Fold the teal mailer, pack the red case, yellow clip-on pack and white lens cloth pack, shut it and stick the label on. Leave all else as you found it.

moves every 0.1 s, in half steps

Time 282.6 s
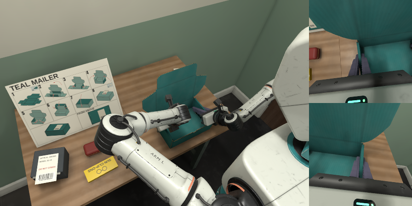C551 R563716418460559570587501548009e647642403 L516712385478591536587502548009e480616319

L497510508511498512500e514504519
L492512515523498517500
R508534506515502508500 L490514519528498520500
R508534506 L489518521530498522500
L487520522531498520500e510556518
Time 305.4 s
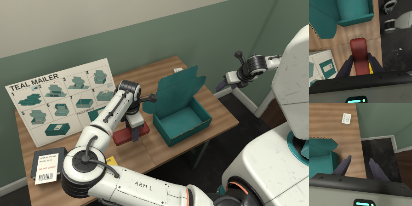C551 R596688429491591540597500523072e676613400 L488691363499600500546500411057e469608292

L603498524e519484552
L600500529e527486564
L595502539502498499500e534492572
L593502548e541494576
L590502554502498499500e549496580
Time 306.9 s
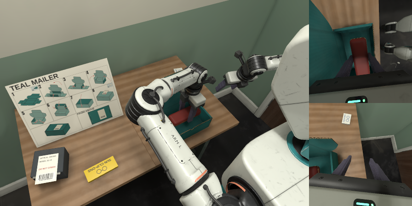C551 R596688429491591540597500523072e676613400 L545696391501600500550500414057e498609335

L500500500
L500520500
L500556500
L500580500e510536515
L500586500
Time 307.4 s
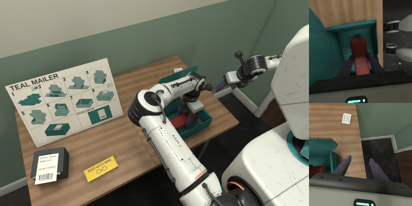C551 R596688429491591540597500523072e676613400 L545710391500600500550500414057e500614337

L500572500
L500548500
L500522500500500500513
L500508500
L500500500
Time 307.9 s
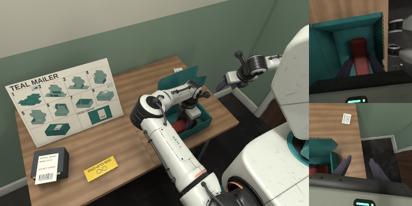C551 R596688429491591540597500523072e676613400 L545719391501600500550500414067e501621339

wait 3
L500500500
hold
hold
L500454500
L500408500
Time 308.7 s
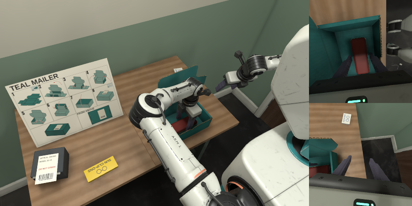C551 R596688429491591540597500523072e676613400 L545712392501600500550500414070e500619338

L499392498e492436485
L492402494
L463434476
L430468457
L414486448500498500500e435484435
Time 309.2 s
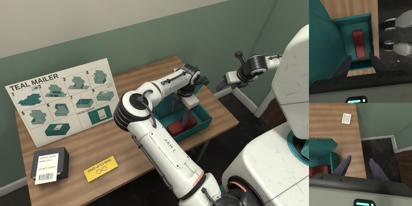C551 R596688429491591540597500523072e676613400 L534693385500600501551500414070e491606329

L411494445e437486428
L411496445e441496427
L411496445e445500423
L410498443e452506425
L410498443e458506422
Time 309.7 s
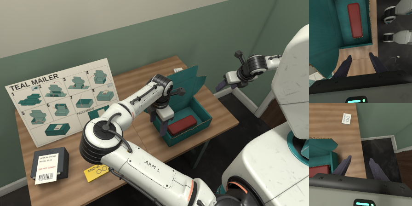C551 R596688429491591540597500524072e676613400 L509692369501600501551500414070e475605307

L410498446498498501500e464506420
L410500446e470512420
L410500446e476514425
L410500446e481516424
L408500447e485518425
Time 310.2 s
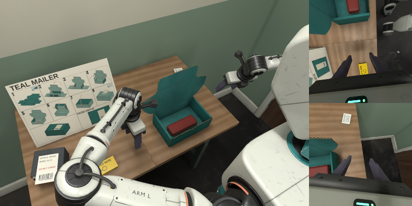C551 R596688429491591540597500523072e676613400 L484692354500600501552500414070e467609284

L410502446498498501500e490518431
L411502448e494518436
L410504449e498516443
L414516451
L422534454
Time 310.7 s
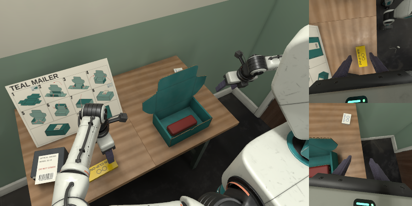C551 R596688429491591540597500523072e676613400 L460695340500600501552500415070e465614266

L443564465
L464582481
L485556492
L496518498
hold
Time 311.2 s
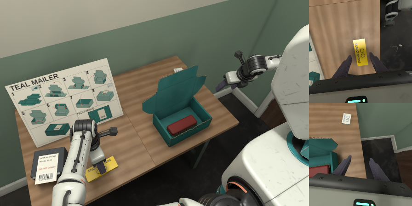C551 R596688429491591540597500523072e676613400 L453707336500600500552500415070e465619264

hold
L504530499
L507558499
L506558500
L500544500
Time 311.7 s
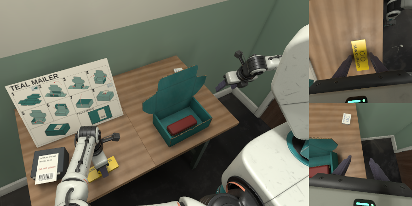C551 R596688429491591540597500523072e676613400 L454718335500600500552500415070e465621267

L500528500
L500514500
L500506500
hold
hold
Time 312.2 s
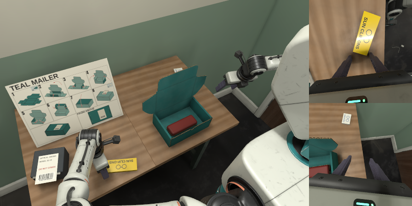C551 R596688429491591540597500523072e676613400 L454721335500600500552500415070e465622268

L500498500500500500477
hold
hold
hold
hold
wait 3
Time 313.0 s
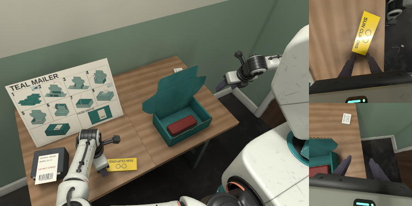C551 R596688429491591540597500523072e676613400 L454721335500600500552500415047e465622268

L511468504500506500524
L522440507500514500500
L536454508500524500500
L546484510499532498500
L550498512499536498500
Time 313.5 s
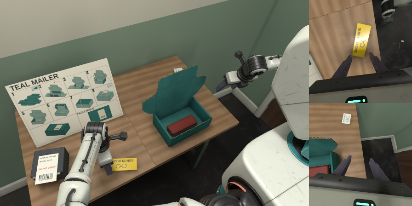C551 R596688429491591540597500523072e676613400 L461712337500600500537500407071e465620266

L552498513500536500500
L552498513500536500500
L547498511500532500500
L529498506500520500500
hold
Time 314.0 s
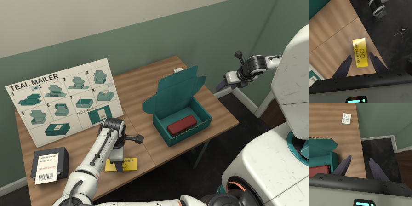C551 R596688429491591540597500523072e676613400 L474712340499600500508500400071e465620270

hold
hold
L503514500
L507528499500502500500
L506538498
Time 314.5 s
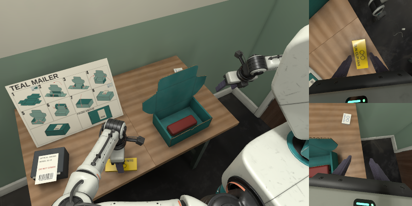C551 R596688429491591540597500523072e676613400 L474714340500600500507500400071e464621270

L502538499
L498528501
L498516501
hold
hold
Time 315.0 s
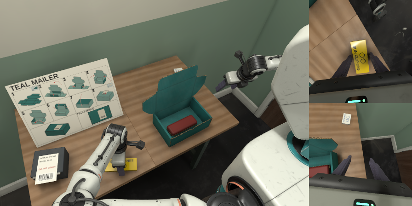C551 R596688429491591540597500523072e676613400 L475721340500600500507500400071e464623272

L500500500500500500476
Le500494503
hold
hold
hold
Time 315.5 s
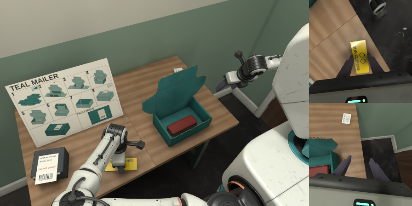C551 R596688429491591540597500523072e676613400 L475721340500600500507500400053e464622273

hold
hold
L500500500500500500493
L500500500500500500504
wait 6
L500456500
L500410500
L503394500
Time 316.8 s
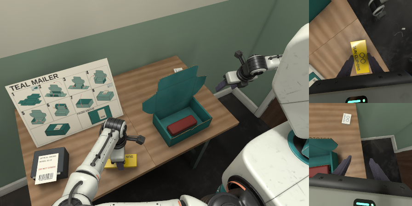C551 R596688429491591540597500523072e676613400 L475711340500600501507501400053e464620269

L508402503499498498500
L533424519499490498500e503468516
L560448535499484498500
L575470546498480501500
L585488551500476500500
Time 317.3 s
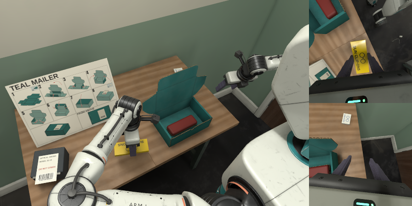C551 R596688429491591540597500523072e676613400 L489693348499600500520500402053e465612276

L586498552502478499500
L584498556502480499500e519480585
L584498559500482497500e526480589
L583498560502484499500e531484587
L581502562502486499500e538492589
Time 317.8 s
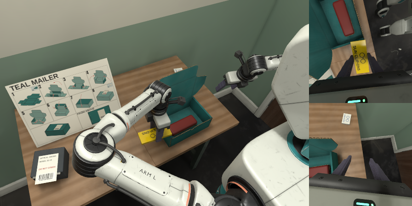C551 R596688429491591540597499523072e676613400 L512692365500600500537500407053e471607301

L580502563502488499500e544496586
L578502564502490499500e549500582
L578502564502490499500e556498579
L578502564500490500500
L575504564501490502500
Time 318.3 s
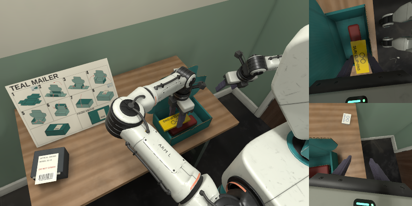C551 R596688429491591540597499523072e676613400 L532693381500600499546499411053e487607325

L571520560503492500500
L563532551503494500500
L536522529503496500500
L511508509
hold
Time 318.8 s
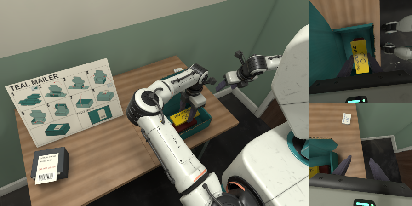C551 R596688429491591540597500523072e676613400 L546698391499600500551500414053e498611336

hold
hold
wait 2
L497498500
hold
hold
